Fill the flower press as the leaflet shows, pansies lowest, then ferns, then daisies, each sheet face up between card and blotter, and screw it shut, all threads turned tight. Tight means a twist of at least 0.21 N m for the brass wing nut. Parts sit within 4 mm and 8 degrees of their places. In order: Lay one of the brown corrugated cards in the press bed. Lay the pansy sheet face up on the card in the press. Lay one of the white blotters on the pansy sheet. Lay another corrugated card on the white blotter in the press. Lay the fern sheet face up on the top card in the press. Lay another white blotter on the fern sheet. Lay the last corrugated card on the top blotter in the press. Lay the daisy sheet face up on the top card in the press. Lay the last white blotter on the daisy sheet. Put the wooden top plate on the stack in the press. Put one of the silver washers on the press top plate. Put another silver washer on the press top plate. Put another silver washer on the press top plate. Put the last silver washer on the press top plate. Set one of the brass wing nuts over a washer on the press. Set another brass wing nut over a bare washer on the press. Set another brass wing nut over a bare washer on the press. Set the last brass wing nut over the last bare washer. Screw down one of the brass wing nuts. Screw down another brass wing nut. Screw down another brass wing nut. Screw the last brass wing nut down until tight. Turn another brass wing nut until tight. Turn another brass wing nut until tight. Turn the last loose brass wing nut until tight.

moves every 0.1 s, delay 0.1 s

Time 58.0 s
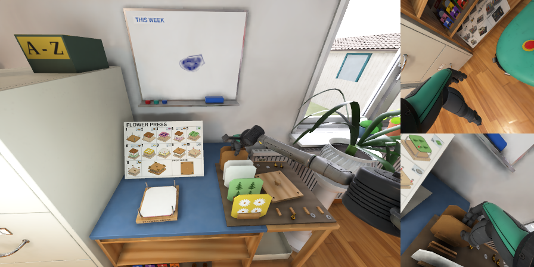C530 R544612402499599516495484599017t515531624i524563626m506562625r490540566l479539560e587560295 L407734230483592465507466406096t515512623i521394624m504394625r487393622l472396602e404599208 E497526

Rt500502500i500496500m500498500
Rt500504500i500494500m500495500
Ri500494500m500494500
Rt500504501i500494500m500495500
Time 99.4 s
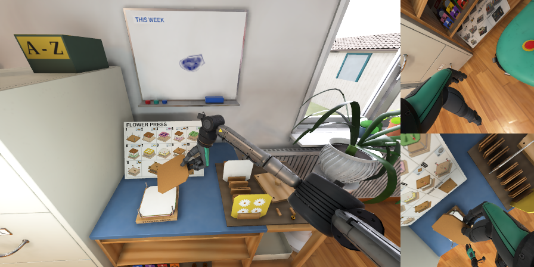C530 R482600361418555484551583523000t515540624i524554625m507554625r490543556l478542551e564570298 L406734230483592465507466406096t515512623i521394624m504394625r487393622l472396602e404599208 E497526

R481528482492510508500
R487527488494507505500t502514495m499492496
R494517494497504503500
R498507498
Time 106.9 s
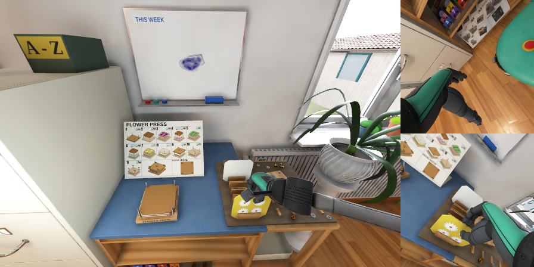C530 R548611335499599515496485599017t515531625i523563625m506563625r491540566l479539559e622557258 L407734230483592465507466406096t515512623i521394624m504394625r487393622l472396602e404598208 E497526

hold
Rt500504500i500498500m500497500
Rt500506500i500496500m500495500
Rt500506500i500496500m500495500
Rt500506500i500495500m500495500
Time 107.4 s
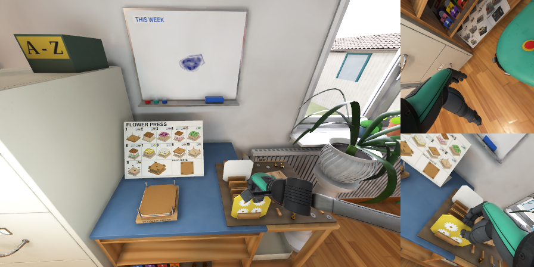C530 R548611335499599515496485599010t515535625i523560625m506559626r491540566l479539559e622557258 L407734230483592465507466406096t515512623i521394624m504394625r487393622l472396602e404599208 E497526

Rt500506500i500495500m500495500
Rt500506500i500495500m500495500
Ri500495500m500495500
Rt500502499i500497500m500498499
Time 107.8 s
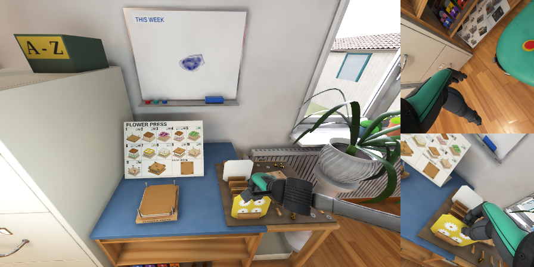C530 R547611335499599515496485599001t515539625i524555626m506555626r491540566l479539559e622557258 L407734230483592465507466406096t515512623i521394624m504394625r487393622l472396602e404599208 E497526

Rt500508497i499498499m500496498r499500499l500501500
Rt501514494i499496497m500495496r499500497l500501498
R500498500t501518493i499494497m500493496l501500497
R500488500t501516494r500500497l501500497
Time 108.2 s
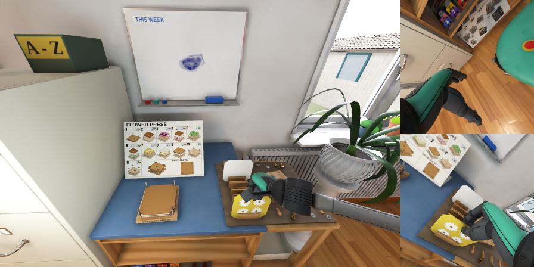C530 R548611335499599515496485599000t515541625i524555625m507554626r490540564l479539558e622557258 L407734230483592465507466406096t515512623i521394624m504394625r487393622l472396602e404598208 E497526

R500475500m499492496r500500497l501501498
R500464501l500500498
R500458501r500500497l500500498
R499451501
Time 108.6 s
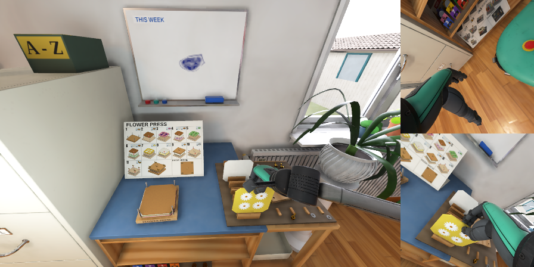C530 R548601335499599515496485599000t516541624i524554625m507554625r490540561l479540555e622554258 L407734230483592465507466406096t515512623i521394624m504394625r487393622l472396602e404599208 E497526

R499446501i498493497r500501497l500501498
R498443501499501501500
R496447501498502502500
R488466504495506505500t502515495r500501498l500501498
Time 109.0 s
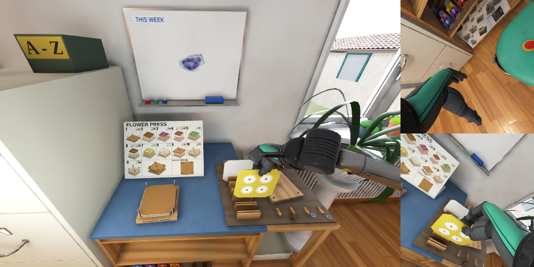C530 R547579335499599515497485599000t515541624i524554625m507554625r490541558l478540553e622550260 L406734230483592465507466406096t515512623i521394624m504394625r487393622l472396602e404598208 E497526

R479487507491510508500
R474504509489513509500
R473511509489514509500r500501499l500501499
R474514508489514509500
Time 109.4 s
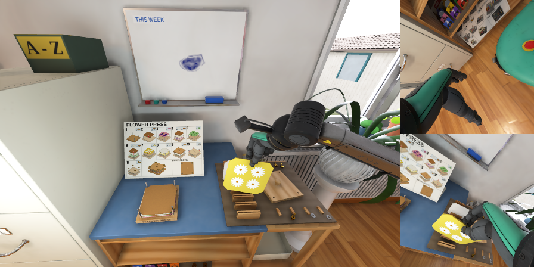C530 R539575338490599503512498599000t516541625i524554625m507554625r490542556l478541551e615552272 L407734229483592465507466406096t515512623i521394624m504394625r487393622l472396602e404598208 E497526

R475515507489513509500
R475515507490513509500
R475515507490514509500
R475515507489514509500
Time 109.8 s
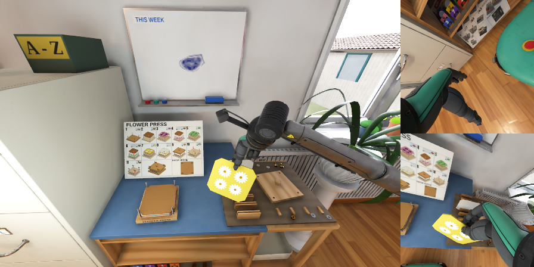C530 R528580340477597492529515594000t516541625i524554625m507554625r490542556l478542551e606557282 L406734230483592465507466406096t515512623i521394624m504394625r487393622l472396602e404598208 E497526

R475515507489513510500
R475514508490513510500
R475514507490513509500
R475514507490513509500
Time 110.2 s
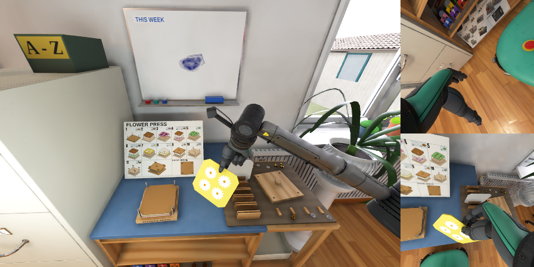C530 R517586343461591483543534584000t516541625i524554625m507554625r490542556l478542551e596562288 L407734230483592465507466406096t515512623i521394624m504394625r487393622l472396602e404598208 E497526

R475515507489514509500
R475515507489514510500
R475515506490514510500
R475515506490513509500
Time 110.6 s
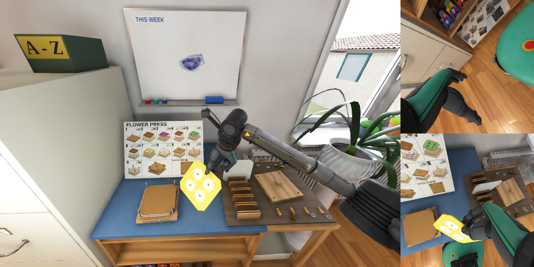C530 R506592346446581478552553567000t516541625i524554625m507554625r490542556l478542551e587566292 L407734229483592465507466406096t515512623i521394624m504394625r487393622l472396602e404598208 E497526

R475515506490513509500
R475515506489513509500
R475515506489514510500
R475515506490514510500
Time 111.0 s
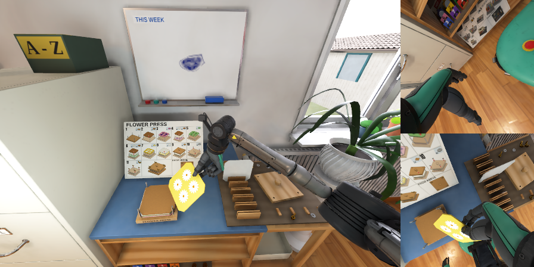C530 R495598348432570478555568548000t516541625i524554625m507554625r490542556l478542551e579570294 L407734230483592465507466406096t515512623i521394624m504394625r487393622l472396602e404599208 E497526

R475515506490514509500
R475515505490513509500
R475516505489513510500
R475516505489514510500
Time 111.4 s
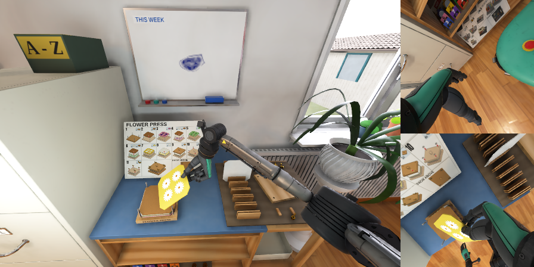C530 R484604351420557482552581526000t516541625i524554625m507554625r490542556l478542551e571574295 L407734230483592465507466406096t515512623i521394624m504394625r487393622l472396602e404598208 E497526

R476516505490514509500
R480519503492511507500
R486521503495507505500
R493515501497504503500
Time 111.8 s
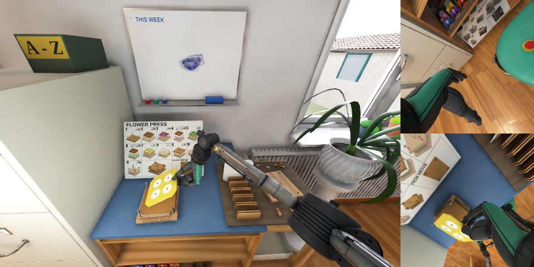C530 R475610353412546489545589507000t516541625i524554625m507554625r490542556l478542551e564578294 L407734230483592465507466406096t515512623i521394624m504394625r487393622l472396602e404598208 E497526

hold
hold
hold
hold
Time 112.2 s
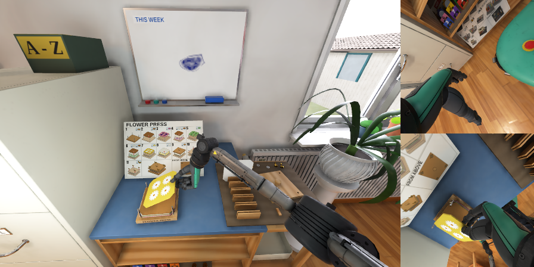C530 R473613353411544491544590504000t516541625i524554625m507554625r490542556l478542551e562580293 L406734230483592465507466406096t515512623i521394624m504394625r487393622l472396602e404598208 E497526

R494507500502499500500
R489515499503499500500
R487520498
R490519499501500500500
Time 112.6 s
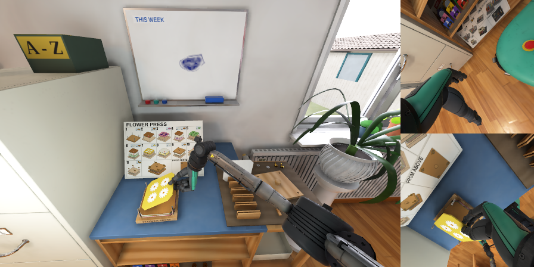C530 R471617353411544491543590507000t516541625i524554625m507554625r490542556l478542551e561581293 L406734230483592465507466406096t515512623i521394624m504394625r487393622l472396602e404598208 E497526

R497519500
R504519500
R508519500
R507518500
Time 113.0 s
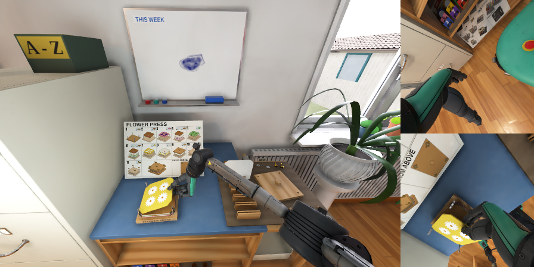C530 R470625353411544491543590507000t516541625i524554625m507554625r490542556l478542551e559583292 L407734230483592465507466406096t515512623i521394624m504394625r487393622l472396602e404599208 E497526

R505516500
R503513500
R502508500
R501504500
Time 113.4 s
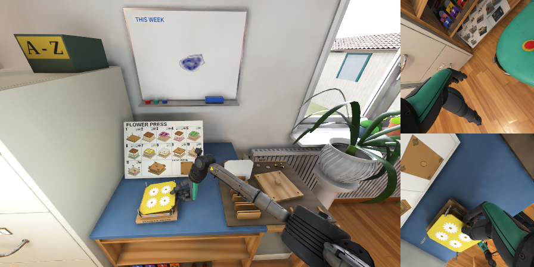C530 R472631353410544491543590507000t516541625i524555625m507554626r490542556l478542551e559584290 L407734230483592465507466406096t515512623i521394624m504394625r487393622l472396602e404599208 E497526

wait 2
R501500500t501508498i499496499m500497499
R501499500t500501500i500501500m500501500
R503498501t500499500
R505497501t500499500i500502500m500502500e502502498
R510496501t500498499m500502499
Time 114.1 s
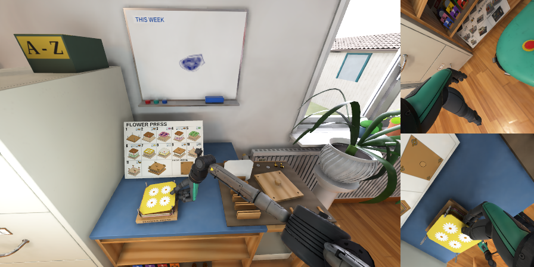C530 R472631353411544491543590507002t516539625i524556625m507555626r490542556l478542551e560584290 L407734230483592465507466406096t515512623i521394624m504394625r487393622l472396602e404599208 E497526

R514497501t500498500i500503500m500503500
R518498502t500492500i500508500m500507500r500500503l501498503
R520496502t500493500i500506500r500499504l500499503
R525485503501499500500i500503500r500498507l501498506
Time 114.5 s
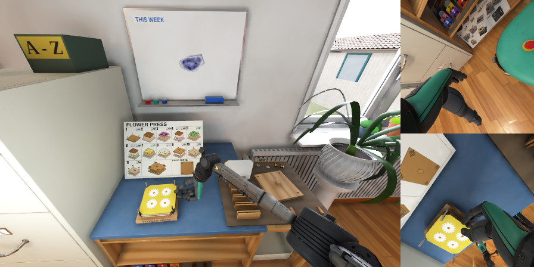C530 R477630354411544491543590507009t516536625i524560625m507559626r490542556l478542551e563585289 L407734230483592465507466406096t515512623i521394624m504394625r487393622l472396602e404598208 E497526

R531471505502498499500l500499503
R536462510504495496500r500500504
R537460514506491494500r500500502l500500502
R536461517509489492500m500499499r500500502
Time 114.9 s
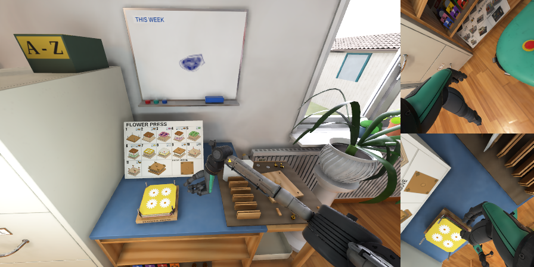C530 R489620356412546490545588511017t516531625i524563625m507563626r490540563l478540556e572582290 L406734230483592465507466406096t515512623i521394624m504394625r487393622l472396602e404598208 E497526

R535463518510487491500r500500502
R533466518510486491500t499500500l500500502
R532468517510486490500
R530471515511487490500
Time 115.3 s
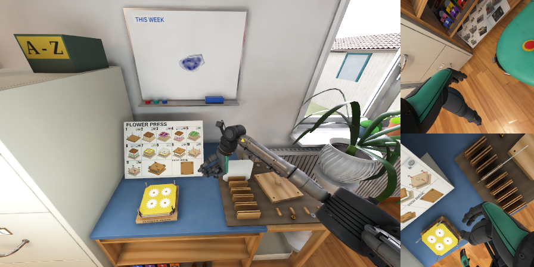C530 R504606362421558482552580531017t515531625i524563625m507562625r490541566l478540558e578572294 L407734230483592465507466406096t515512623i521394624m504394625r487393622l472396602e404598208 E497526

R529474514511487490500l501499501
R527479514511487490500e507486502
R525481513511487490500e506488502
R523483512511487491500
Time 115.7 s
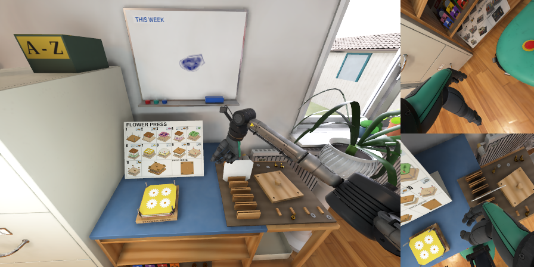C530 R516596368433572479554566552017t515531625i524563625m507562625r490541566l479539560e582564296 L407734230483592465507466406096t515512623i521394624m504394625r487393622l472396602e404599208 E497526

R522486511511486490500
R520489510511486490500
R518492509510487490500
R516495508511487491500
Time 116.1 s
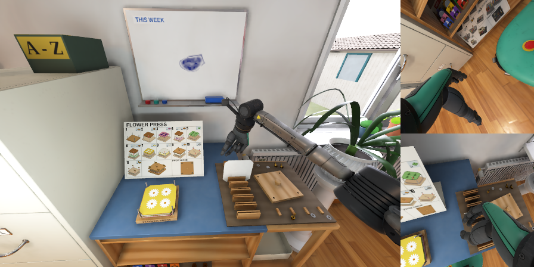C530 R526591373448583479550549571017t515531625i524563625m507562625r490541566l479539560e585560296 L407734230483592465507466406096t515512623i521394624m504394625r487393622l472396602e404599208 E497526

R515498507511487491500
R514501506511487490500
R513503506511487490500
R511505505511487490500
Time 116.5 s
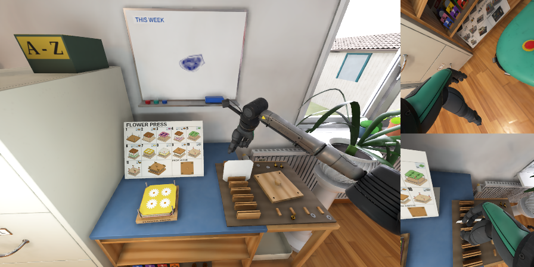C530 R533590376463592485541531586017t515531625i524563625m507562625r490541566l479539560e589558294 L407734230483592465507466406096t515512623i521394624m504394625r487393622l472396602e404599208 E497526

R510507504511487491500
R509507504511487491500
R510508503511487490500
R510507504511487490500
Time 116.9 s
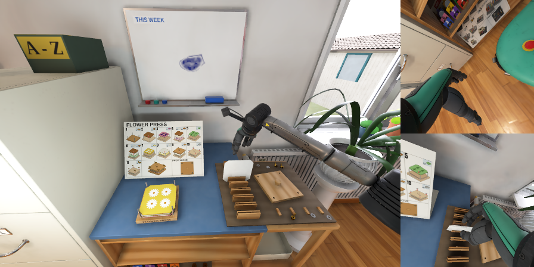C530 R538593379478597494527512596017t515531625i524563625m507562625r490541566l479539560e594559291 L407734230483592465507466406096t515512623i521394624m504394625r487393622l472396602e404599208 E497526

R511508504511487490500
R511508504511486491500
R510509503510487491500
R508512503509489493500
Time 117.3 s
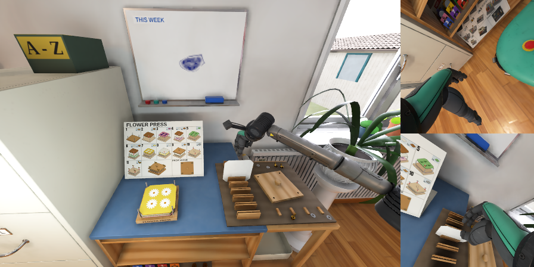C530 R543596381492599507508494599017t515531625i524563625m507562625r490541566l479539560e599560287 L407734230483592465507466406096t515512623i521394624m504394625r487393622l472396602e404599208 E497526

R506515502507492494500
R503512500
R501504500
R500500500500500500500
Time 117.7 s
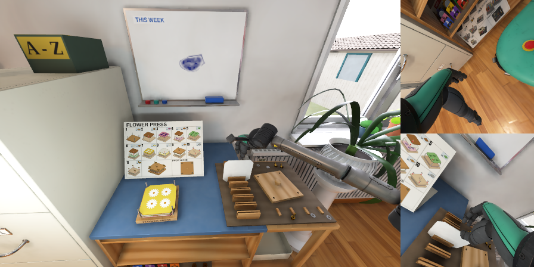C530 R545601382499599516496484599017t515531625i524563625m507562625r490541566l479539560e602561284 L406734230483592465507466406096t515512623i521394624m504394625r487393622l472396602e404599208 E497526

hold
hold
R500506500
R500514501
R500520501500501500500
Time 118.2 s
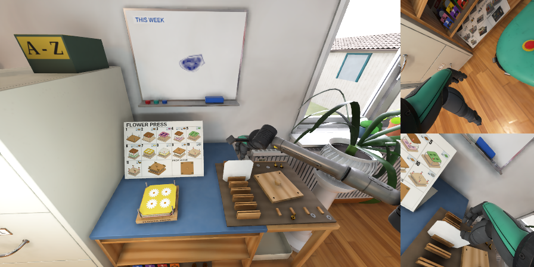C530 R545603382500599516496484599017t515531625i524563625m507562625r490541566l479539560e602562284 L407734230483592465507466406096t515512623i521394624m504394625r487393622l472396602e404599208 E497526

R500519501
R500517500500501500500
R499514500
hold
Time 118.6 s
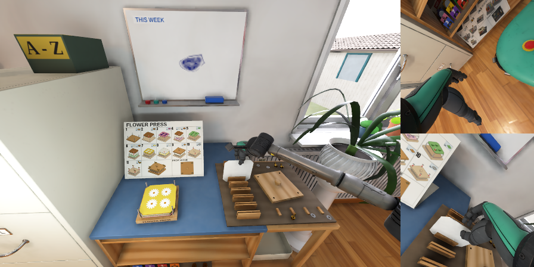C530 R545610382500599516497484599017t515531625i524563625m507562625r490541566l479539560e601564284 L407734230483592465507466406096t515512623i521394624m504394625r487393622l472396602e404599208 E497526

R500502500
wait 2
Rt500504499i500497500m500498500
Rt500506499i500495500m500496500
Rt500506500i500495500
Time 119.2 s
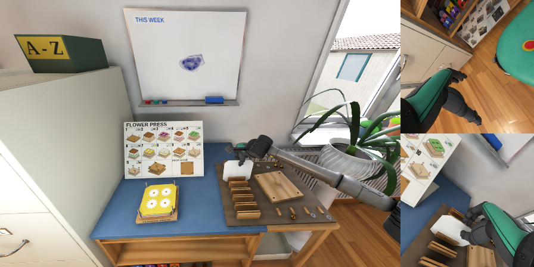C530 R545612383500599516497484599016t515532625i524562625m507562625r490541566l479539560e600565284 L406734230483592465507466406096t515512623i521394624m504394625r487393622l472396602e404599208 E497526

Ri500495500m500496500
Rt500503500i500495500m500496500
Rt500505500i499495500m500496500
Rt500505500i499494500m500495500
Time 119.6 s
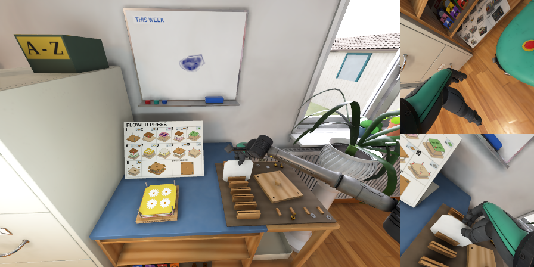C530 R545612383500599516497484599004t515538625i524556626m507557625r490541566l479539560e601565284 L407734230483592465507466406096t515512623i521394624m504394625r487393622l472396602e404599208 E497526

Rt500505500m500495500
Rt500504499i500497499m499499500
Rt501510496i499496497m499498498r500500499l500501498
Rt502515494i498494497m499496497r500500497l501500497
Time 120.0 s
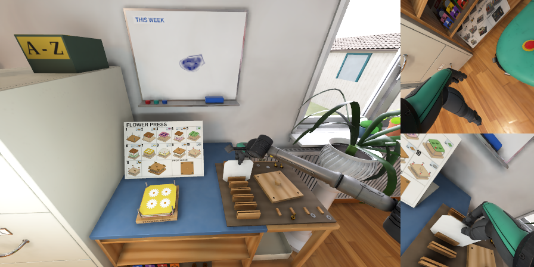C530 R545611383500599516497484599000t515539625i524553626m507554626r490541566l479539560e601565284 L407734230483592465507466406096t515512623i521394624m504394625r487393622l472396602e404599208 E497526

Rt502516494i498492497m500494497l501500497
Rt502514495r500500497l501500497
Rr500500497
Rm499494497l500500498
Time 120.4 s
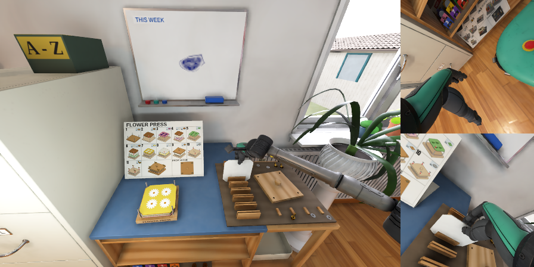C530 R545612383500599516497484599000t515541624i524553626m507554625r490540563l479539557e600565284 L407734230483592465507466406096t515512623i521394624m504394625r487393622l472396602e404599208 E497526

Rr500500497l500500498
R500498500
R500487500r500500497l500501498
R500473500
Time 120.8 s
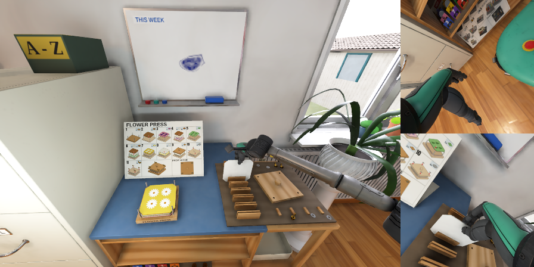C530 R545611382500599516497484599000t515541624i524553626m506554625r491540559l479539554e600565284 L407734230483592465507466406096t515512623i521394624m504394625r487393622l472396602e404599208 E497526

R500461500
R500455500r499501498l500501499
R500447501
R499442500500501501500
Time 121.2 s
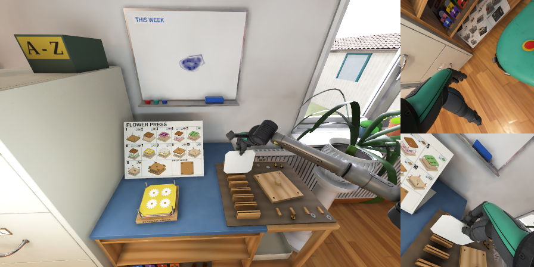C530 R545595383500599516497484599000t515541624i524553626m506554625r490541557l479541552e602560285 L406734230483592465507466406096t515512623i521394624m504394625r487393622l472396602e404599208 E497526

R496442499498502502500r500502499l500501499
R492449497496504503500
R484472495493508506500
R477495492490512509500e481501514
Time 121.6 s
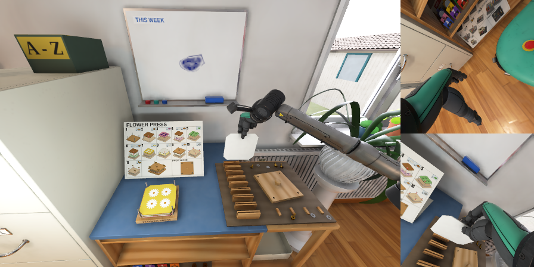C530 R543574382497599513501487599000t515541624i524553626m506554625r490543556l478542551e600552288 L406734230483592465507466406096t515512623i521394624m504394625r487393622l472396602e404599208 E497526

R474511491488514510500
R474514491488514510500
R474515491489514510500
R474515490489514510500
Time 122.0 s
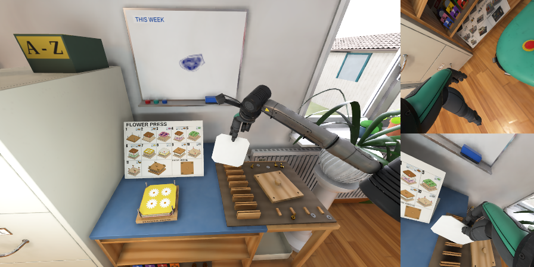C530 R532577377484599499521505598000t515541624i524553626m506554625r490543556l478542551e593553293 L407734229483592465507466406096t515512623i521394624m504394625r487393622l472396602e404598208 E497526

R474515490488514509500
R474515490488514509500
R474515490489514510500
R474516489489514510500
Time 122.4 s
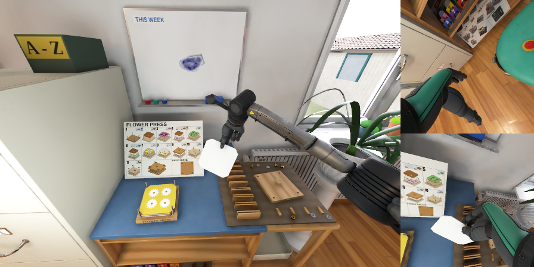C530 R521583373469594487538524589000t515541624i524553626m506554625r490543556l478542551e585556297 L407734230483592465507466406096t515512623i521394624m504394625r487393622l472396602e404598208 E497526

R474516489488514510500
R474515489488514510500
R474515490489514510500
R475516490489514510500
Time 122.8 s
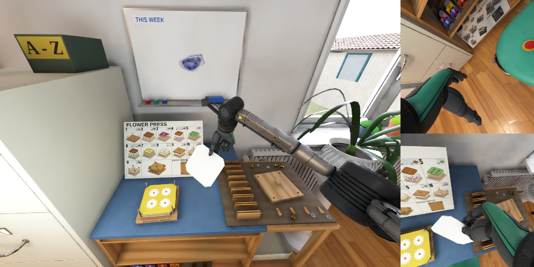C530 R510589368453586480550544575000t515541624i524553626m506554625r490543556l478542551e578560299 L407734230483592465507466406096t515512623i521394624m504394625r487393622l472396602e404599208 E497526

R475516489489513510500
R475516489489513510500
R473515488489514510500e484516498
R474516488488514510500
